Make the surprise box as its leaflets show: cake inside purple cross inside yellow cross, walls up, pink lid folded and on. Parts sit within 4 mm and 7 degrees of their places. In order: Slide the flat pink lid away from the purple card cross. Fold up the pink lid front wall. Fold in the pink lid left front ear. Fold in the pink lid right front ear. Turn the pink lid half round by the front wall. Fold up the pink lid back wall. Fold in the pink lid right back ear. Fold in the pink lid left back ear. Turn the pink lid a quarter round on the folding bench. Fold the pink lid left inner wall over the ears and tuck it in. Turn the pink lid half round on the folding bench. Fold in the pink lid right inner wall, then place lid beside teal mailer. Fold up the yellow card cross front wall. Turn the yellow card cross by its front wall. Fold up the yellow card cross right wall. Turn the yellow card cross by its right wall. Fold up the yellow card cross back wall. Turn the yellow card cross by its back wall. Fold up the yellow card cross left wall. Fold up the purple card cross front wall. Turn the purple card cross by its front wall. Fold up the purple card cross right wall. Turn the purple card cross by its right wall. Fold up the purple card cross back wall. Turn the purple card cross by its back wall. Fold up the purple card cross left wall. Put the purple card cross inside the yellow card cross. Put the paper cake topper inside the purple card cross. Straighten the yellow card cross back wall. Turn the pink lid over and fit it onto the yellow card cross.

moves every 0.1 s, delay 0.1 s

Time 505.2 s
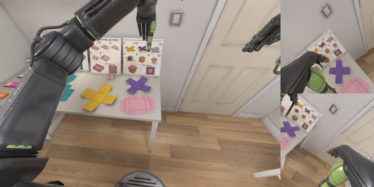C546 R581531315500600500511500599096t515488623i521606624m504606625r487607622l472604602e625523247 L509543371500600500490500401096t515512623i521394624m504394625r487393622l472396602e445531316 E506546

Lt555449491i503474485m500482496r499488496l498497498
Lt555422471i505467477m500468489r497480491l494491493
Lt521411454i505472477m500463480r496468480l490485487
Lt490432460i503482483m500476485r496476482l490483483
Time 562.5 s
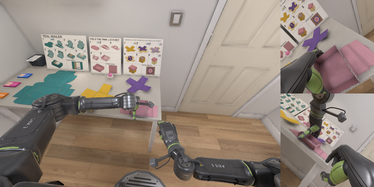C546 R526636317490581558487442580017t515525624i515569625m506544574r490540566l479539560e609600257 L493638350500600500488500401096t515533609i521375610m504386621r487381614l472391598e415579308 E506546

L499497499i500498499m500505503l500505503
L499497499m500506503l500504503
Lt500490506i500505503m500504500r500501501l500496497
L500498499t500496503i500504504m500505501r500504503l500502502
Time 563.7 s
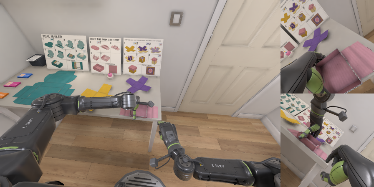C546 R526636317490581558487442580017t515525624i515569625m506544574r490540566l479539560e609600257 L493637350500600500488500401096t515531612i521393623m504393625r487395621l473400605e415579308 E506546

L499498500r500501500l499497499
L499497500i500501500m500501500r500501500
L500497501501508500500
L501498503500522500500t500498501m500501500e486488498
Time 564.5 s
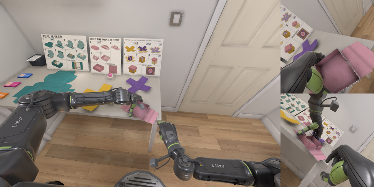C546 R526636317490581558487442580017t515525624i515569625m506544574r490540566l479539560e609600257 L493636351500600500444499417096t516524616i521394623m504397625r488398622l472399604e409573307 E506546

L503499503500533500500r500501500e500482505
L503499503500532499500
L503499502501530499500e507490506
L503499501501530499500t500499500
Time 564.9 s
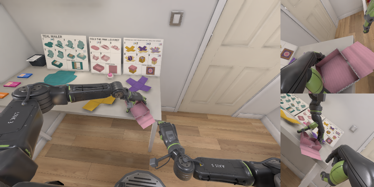C546 R526636317490581557487442580017t515525624i515569625m506544574r490540566l479539560e609600257 L495636353500600499412499453096t515524616i521395623m504397625r488399622l472399604e408567309 E506546

R496500498501500501500t501499500 L504499500500531500500
R479506494503500505500t501508499i501492499m500500499r500500499l500500499 L504499499500533500500
R460513490504499509500t500503500i500496500m500499500r500501500l500499500e470528502 L505499499500532499500
R451516488505498512500t500500501i500499500r500500501e463531502 L503502498500520499500
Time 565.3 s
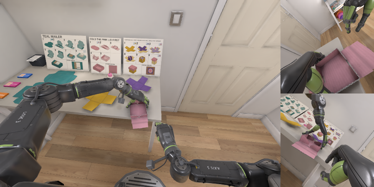C546 R519638315486579560490439579012t515528624i516566625m506544574r490540566l479539559e606603257 L496636353500600500400500498096t515524615i521395623m504397625r488399622l472399604e414569311 E506546

R449516488506499513500t500507498i500493498m500500499r500500499l500500499e460530499 L500504499500508500500
R450516487506499512500t500502500i500498500m500501500r500499500l500501500e458528497 L499504499
R453515488505498511500t501510498i501491498m500500499r500500499l500500499e460523496
R471509493503499507500t502520493i503481493m500500497r500500497l500500498
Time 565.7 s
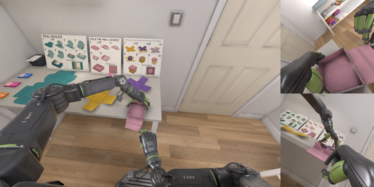C546 R497645311471570566500432573006t515532623i516562624m506544573r490540566l479539559e589616257 L497637353500600500401500510096t514526615i521395623m504397625r488399622l472399604e418571312 E506546

R490502497t503530487i505471486l501500497 Lt501498501
Rt502520491i503481491m500500497r500500497 Lt501499501
Rt499488504i498512504m500500502r500500502l500500502
Rt499487504i498513505r500501503
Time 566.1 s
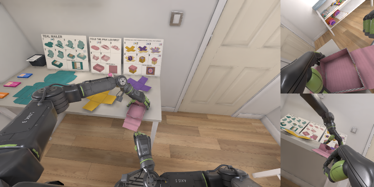C546 R492646309468567567503430572000t516542621i519551622m506543570r490540562l479539556e583620256 L497637353500600499401500510096t515525615i521395623m504397625r488399622l472399604e418572312 E506546

R501499500m500500504l500500502
Ri498505501r500500502l500500501
R502499501
hold
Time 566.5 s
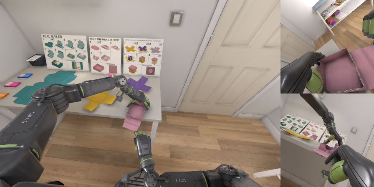C546 R492646310468568566502430572009t515530624i516563626m506543574r490540566l479539559e583620256 L497637353500600499401500510096t515525616i521395623m504397625r488399622l472399604e418572312 E506546

hold
Rt500501500 Lt500498501
Ri500502500 Lt500497501i500501501
R487500498500507500500 Lt500496502i500502501m500501501
R463500496500519500500e434524489
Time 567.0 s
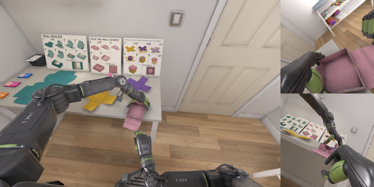C546 R492647310469567567503430572008t515530625i515563625m506543574r490540566l478539559e583620256 L497637353500600500401500510096t515525615i521394623m504397625r488399622l472399604e418572312 E506546

R460499502503521500500e427520492 Lt500499501i500501500
R484499518508512498500 Li500499500
R504494524511503497500 Lt500498501i500502501m500504500r500501500l500501501
R508482517510500498500
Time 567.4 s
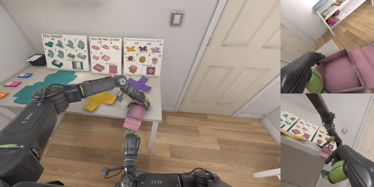C546 R483646315486562577517425564008t515530625i516564625m506543574r490540566l478539559e562626254 L498637353501600500401501510096t515524616i521395624m504396626r488399622l472399604e419572312 E506546

R506474509508500498500 Lt501497501
R505472510507500498500 Lt502496501i500502501r501502500l500501501
R505476514505500499500i499502501e507493514 Lt502494502i500502501
R507480519503500499500i499502501 Lt502493503
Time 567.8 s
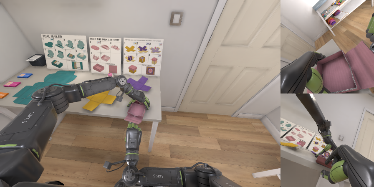C546 R485636321487553584515417554008t515530625i516563625m506543574r490540566l478539559e563624258 L497637353500600500401500510096t514525615i521395624m504397625r487400622l472400605e418572312 E506546

R508486521 Lt503492504i499504501
R508492521501500500500 Lt502491505i499506502
R507496518500500501500 Lt502490505m499505500
R506501514497500501500
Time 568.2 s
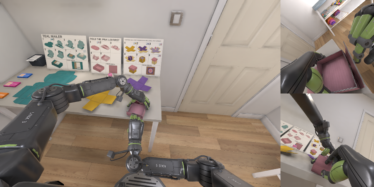C546 R488631330488551585514416553009t515530625i515564626m506543574r490540566l478539559e565621264 L497637353500600500401500510096t515524616i521395624m504397625r487400621l472400605e418572312 E506546

R505502511490500503500i499500500 Lt502489505i499508503m500506501r501503501
R504501509479500506500e505496506
R504502507471500507500e504495507 Lt502487506i499510503
R503504506470500507500e501496506
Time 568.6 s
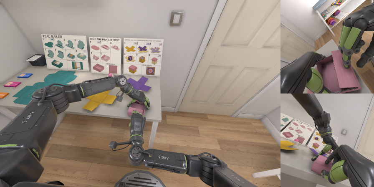C546 R489632334484567572520431569009t515530625i515564626m506543574r490540566l478539559e567620266 L497637353500600500401500510096t515524615i521393624m504398626r487401622l472400605e418572312 E506546

R502505503472500507500i500499500e499497506
R501506501475499507500i500498499
R500511501476500503500i500496499 Lt501487505i500511503m500505500
R499516502475502498500
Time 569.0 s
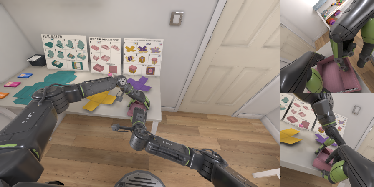C546 R489633335475587542525464590011t515530625i515568626m506543574r490540566l478539559e567618269 L497637353501600500401501510096t516522617i521395624m504399626r487401622l472400605e418572312 E506546

R497514501480502496500t500505500i500496499 Lt500485505i499511503
Ri501496499
R499502496497500499500t500505500
R499501496t500505500i501496499 Lt498489503i499512503m500506500r501502500
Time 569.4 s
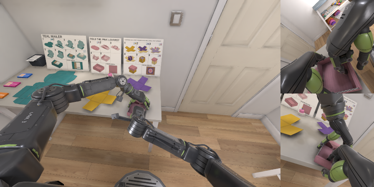C546 R489637335479595522526483595009t515534625i514572626m506543574r490540566l478539559e562617272 L497637353500600499401500510096t517518619i521395625m504399626r487401622l472400605e418571312 E506546

R499501497t500504500i500496499
Rt500504500
Rt500504500i500497500 Lt497492502i499513503r501503500
Rt500504500i501497500
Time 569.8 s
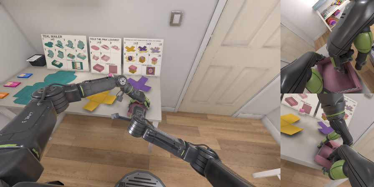C546 R489637335479595522526484595004t515539625i514573626m506543574r490540566l478539559e561617272 L497637353500600499401500510096t517517619i521395624m504399626r487401622l472400605e418571312 E506546

Rt500503499i501493499r500500499
Rt502513494i503481495m500500498r500500498l501500499
R500502497505499502500t503524488i504469490m500500497r500500497l501500497
R500505495513498507500t504528483i506463485m500500497r500500497e519506486
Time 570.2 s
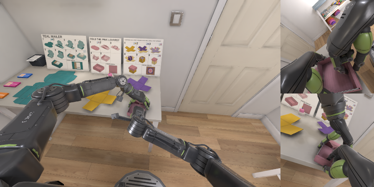C546 R489637335479595523526483595000t516546623i515571625m506543573r490540565l479539559e561617272 L497637353500600499401500510096t516517619i522395625m504400626r487402622l472400605e418571312 E506546

R500507494514497508500m500500497r500500497l501500497
R500509494508498504500t504527484m500500497r500500497l501500498 Lt496494502i499513503r502502500
R500510496t502514493i503483495m500500499r500500499l500500499
R500509498t499500500i500501500m500500502r500500502l500500501 Lt497491503r501500500
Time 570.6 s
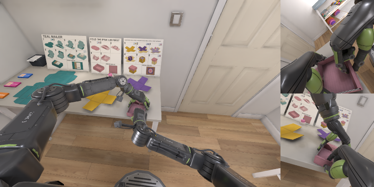C546 R489637335472589537524470592000t516547622i515568625m506544569r490541561l479539555e567619269 L497637353499600500401500510096t516518619i522397625m505401626r488403622l472400605e418571312 E506546

Rt500498500i500503500m500500502r500500502 Li498510502r501498500
Rt499498500r500500502 Lt499491503i498507502m499502501
Rl500500501 Lt499490504i498508502m499503501r501500500
Lt500489504r500504501
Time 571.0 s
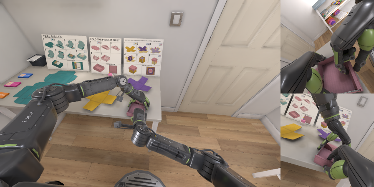C546 R489637335472589536524470592000t516545622i515571625m506544571r490541562l479539556e567619269 L497637353499600500401499510096t514519618i521398626m504401626r489401622l472400605e419571313 E506546

R501502498r500499502 Lt499494502i499506501
R502491498i500499500 Lt500499500i499502500m500502500r500503500
R501478499 Lt500503499i499498500m500500499r501500500
R501466500i500497499e497494511
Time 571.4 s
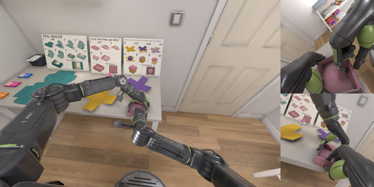C546 R489635335472589536525471592000t515544622i515573625m506544571r490540564l479539557e567619268 L497637353499600500401499510096t516519618i521400626m504400626r488403622l472400605e418571312 E506546

R509473493503498498500t500485502i501489500m500500502r500500502l500500502e508494507 Lt499502499i499497499r500499500
R524492483507495493500i501492500e529497494 Lm500500501
R536507476509493490500t500488502i500496501m500500503r500500502l500500502e545497483 Lt499497501i500501501m500501501r499499500l500501500
R540511474510492489500i500499500 Lt500496502
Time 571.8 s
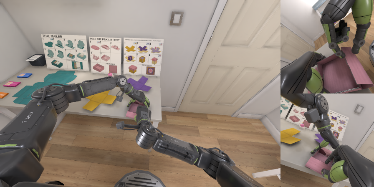C546 R496627330476588540518464591007t515531624i516564625m506543573r490540565l478539559e572617269 L497637353500600500401500510096t515525616i520396624m505399625r488401622l472401605e419571312 E506546

R540511475511492488500t499500500
R539511475510492488500t500501500 Li500501500
R539510475510492488500e547482474 Lr500499500
R539510476510492488500e546478473
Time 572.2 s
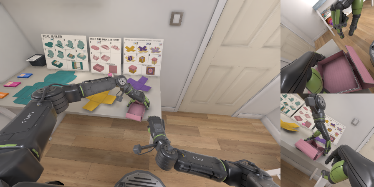C546 R513632320486585551499448586009t515530624i515564625m506543574r490540566l478539559e593613258 L497637353500600500401500510096t514525616i520396625m504399626r488401622l472402605e418572312 E506546

R530508481508493491500e533481478
R514504490
hold
hold
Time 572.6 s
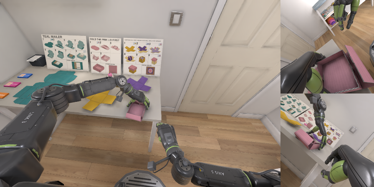C546 R523635314490581558487441580008t515530625i515564625m506543574r490540566l478539559e607606250 L497637353500600500401500510096t514525616i520397625m504399626r488400622l472402605e418572312 E506546

hold
hold
hold
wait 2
R481502500504502503500 Lt501497501m499502500r500499500
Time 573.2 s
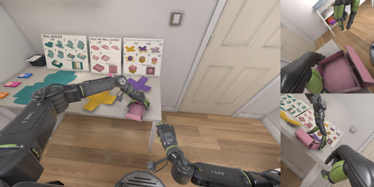C546 R523635314490581558487441580008t515530625i515564625m506543574r490540566l478539559e607606250 L497637353500600500401500510096t515524616i520396625m505399626r488400622l472402605e418572312 E506546

R462504501507504507500
R454504500508505508500e454532504
R455503501508505508500e453527504
R455504501509505508500e453523502
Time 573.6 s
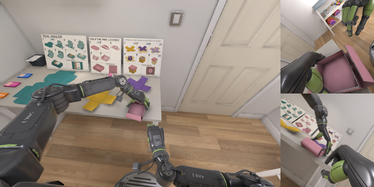C546 R508636315486574566497433574008t515530625i515564625m506543574r490540566l478539559e594616251 L497637353500600500401500510096t515525615i520396624m504398625r488399622l472402605e418572312 E506546

R456504501509505508500e452519501 Lt501495503
R456504501508504509500e452515501
R459502503508504508500e455511502 Lt501494503
R478495512510503503500
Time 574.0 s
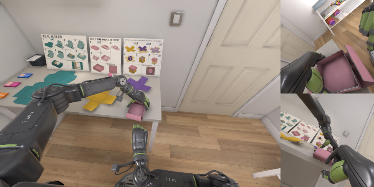C546 R489638317483563576511425565008t515530625i515564625m506543574r490540566l478539559e573625251 L497637353500600500401500510096t515524616i520396624m504398625r488399622l472402605e418572312 E506546

R498488521512501499500
R509485525509499499500 Lt501494503i501502501m500504500
R510485524504499499500
R508488523502500500500 Lt501492504i500504502
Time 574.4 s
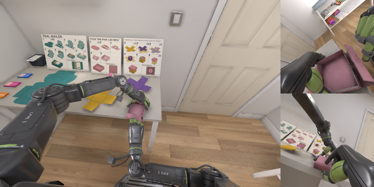C546 R487633326484552584512417554008t515530625i515564625m506543574r490540566l478539559e567625256 L497637353500600500401500510096t515524616i521395624m504398625r488399622l472402605e419571312 E506546

R507494520 Lt501491505i500505502m500504501
R506499516498500500500e504495510 Lt500490505i499506502
R505501512494500501500e503496508 Li500508502
R504501510484500504500e502497505
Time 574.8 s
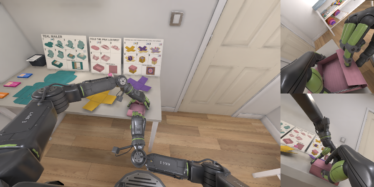C546 R489631334484553583512417555008t515530625i515564625m506543574r490540566l478539559e569622260 L497637353500600500401500510096t515522617i521394624m504399626r488399622l472402605e418571312 E506546

R503501509474500506500e501497505
R502502506470500506500e498497508 Lt501491503m500506500
R502503503471500506500e496496510
R501504501474500505500
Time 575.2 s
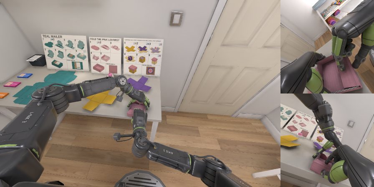C546 R490633337478578558519445581008t515530625i515564625m506543574r490540566l478539559e569621263 L497637353500600500401500510096t515523616i521398625m504399626r488399622l472402605e418571312 E506546

R500506501475500504500 Lt501487506i499504502r500501500
R499509502474501501500i500499500
R498511504475501497500t500505500e483491519 Lt501485506i499507502
R498506502484501497500i500499500e488492515 Li500510503m500507501r500501500
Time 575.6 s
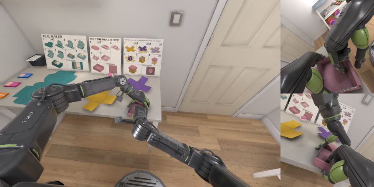C546 R490637337475593526522479595009t515530625i515565626m506543574r490540566l478539559e565619268 L497637353500600500401500510096t515522617i521395624m504399625r488400622l472402605e418571312 E506546

R499501499t500505500 Lt501486505i500511503m500508501
R500500498t500505500
R500499498t500505500 Lt499488504i499514504m500510501r500502500
Rt500503500 Lt500485504
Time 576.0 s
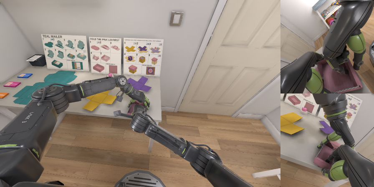C546 R490637337477596517522488597003t515536625i515565626m506543573r490540566l478539559e562617272 L497637353500600500401500510096t516519618i521396625m504399626r487400622l472402605e418572312 E506546

Rt501512495i502485495m500500499r500500499l501500499 Lt500483505i499513503r500502500
Rt503525489i505472489m500500497r500500497l501500497
Rt504534482i507463482 Li499515504r500503500
R501499499t504533482i507466483m500500497r500500497
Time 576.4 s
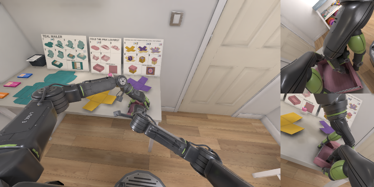C546 R490637337477596517522488597000t516539624i515561625m507544572r490540564l479539557e562617272 L497637353500600499401500510096t516518619i521395624m504400626r487402622l472402605e418572312 E506546

Rt504534482i506470485m500500497r500500497l501501498
Rt504533482i505475487m500500497l501501498 Lt499485504r501500500
R501499500502500501500t503527487i504481491m500500497r500500497l500500498
R502502499511499505500t503525488i504481491m500500497r500500497l500500498
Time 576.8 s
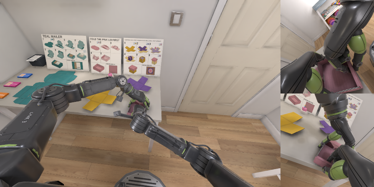C546 R490637337477596517522488597000t516541623i516556624m507544568r490540561l479540555e562617272 L497637353500600500401500510096t515517619i521396625m504400626r487403622l472402605e418571312 E506546

R502506497520498508500t503528485i504478489m500500497l500500498 Lt499487504m500509500r500502500
R502508496515498506500t504531483i505475487m500500497r500501497l500501498
R502510497t503526487i504480490r500500499
Rt500508497i501492497m500500501r500500501l500500501 Lt502489503i499512503r501498500
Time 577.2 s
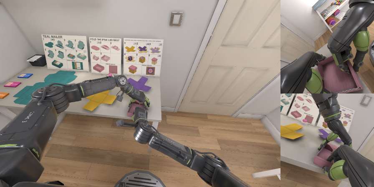C546 R490638337470589535520470593000t517541623i517556624m507544564r490541557l479540552e567620266 L497637354500600500401500510096t513517619i521398625m504401626r487404622l472402605e418571313 E506546

Rt499498501i500501500
Rt499496500i499503500m500500502
Rt499495500i499504500 Lt503489503r500504500
R501509499t499490500i499507500m500499503r500498504l501499502
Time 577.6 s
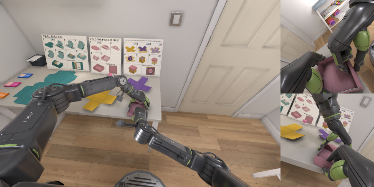C546 R490638337470589535520470593000t516538624i516559624m507544566r490541557l478540553e568620266 L497637354500600500401500511096t514516619i521398625m504401626r487402622l472402605e419571313 E506546

R501507499i499506501m500499505r500499508l501499504
R501497499t499495501i499502501m500500505r500499509l500500503 Lt503490503r500498500
R501485500i500500501m499500505r500500508l500500503
R501472501m499500502r500500506e500494511
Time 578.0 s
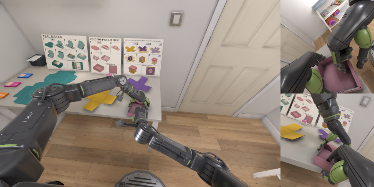C546 R490636337470589534521471593010t515529624i515565625m507544571r490540564l478539557e567620265 L497636354500600500401500511096t515516620i521398625m505401626r487403622l472402605e419571312 E506546

R503467498501499500500m500500502r500500502l500500502e502493512 Lm499507501r501501500
R516482489505497496500m500500502r500501500e518496500
R531500479509495491500i500499500r500500499l500500502
R538510474510493489500r500500499
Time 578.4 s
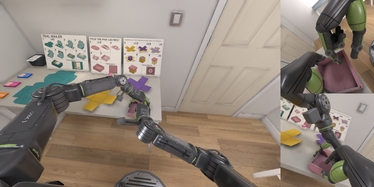C546 R495627334473588538517466592010t515529625i515564626m506543574r490540567l478539559e570618268 L498636353500600500401500511096t516516620i521398625m504401626r487403622l472402605e419571312 E506546

R539510475510493489500t500501500
R539511476511493488500e547489474 Lt501491503m500508500r500500501
R537511475511493488500e546485474
R537511475510493489500e544482471 Lr500502500
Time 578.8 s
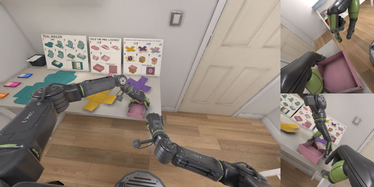C546 R512632324484585550500449586009t515530625i515564626m506543574r490540567l478539560e590616257 L497636353500600500401500511096t515517619i521398625m504401626r487402622l472402605e418571312 E506546

R535510477509494490500e538481472
R522506486506497493500
Lr501499500
hold
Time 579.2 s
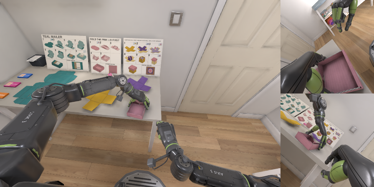C546 R524635316490581558487441580008t515530625i515564626m506543574r490540566l478539560e605609246 L497636354499600500401499511096t515518619i521398626m504401626r487403622l472402605e418571312 E506546

R499499500500500500500
Lm499507500r500502500
hold
L499501499
L499498498500501499500r500500501
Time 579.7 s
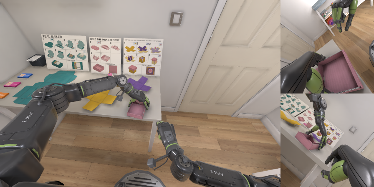C546 R524635316490581558487441580008t515530625i515564626m506543574r490540566l478539560e606609246 L497636354499600500401499511096t515517620i521398626m504401626r487403622l472402605e418571312 E506546

L501498497500514499500
L503498496500527499500t500490502m500507500r500501500
L505499495501533499500
L505499494501532500500t497489503i500513503m500508501r501502500e532498508
